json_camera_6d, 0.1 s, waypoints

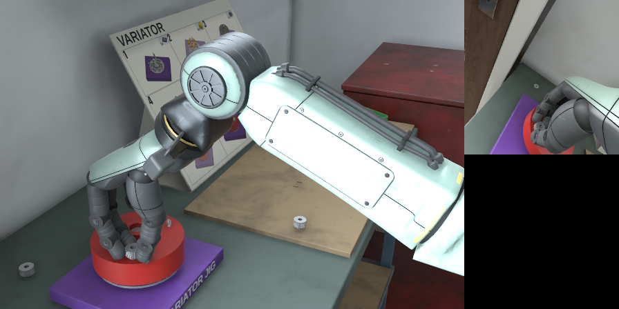R -121 111 663, 0 90 43, -86 -22 46, 12, tips 19 40 149, 31 71 150, 8 73 150, -13 49 72. Camera 1278, 0 -90 -43
{"arm": {"position": [-0.121, 0.111, 0.663], "rotation": [-0.513, 0.372, -0.774, -0.858, -0.222, 0.463], "gripper": 0.012, "thumb": [0.019, 0.040, 0.149], "index": [0.031, 0.071, 0.150], "middle": [0.008, 0.073, 0.150], "ring": [-0.013, 0.049, 0.072]}}

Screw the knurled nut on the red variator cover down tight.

{"arm": {"position": [-0.121, 0.112, 0.663], "rotation": [-0.452, 0.384, -0.805, -0.892, -0.193, 0.409], "gripper": 0.012, "thumb": [0.019, 0.040, 0.149], "index": [0.031, 0.071, 0.150], "middle": [0.008, 0.073, 0.150], "ring": [-0.013, 0.048, 0.073]}}
